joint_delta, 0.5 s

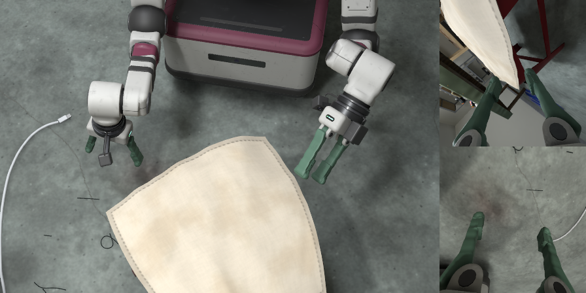R joints 31 0 77 -3 -105 13, 494 -228 139, 4 -8 -100, -8 -99 7, 100. L joints 21 13 120 28 -84 -118, 550 204 319, 74 -36 -57, -30 58 -76, 46. Torso joints 97. Camera 1052 140 1297, -47 -10 -88, -19 98 -1

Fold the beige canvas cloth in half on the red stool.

L528457386474587457460
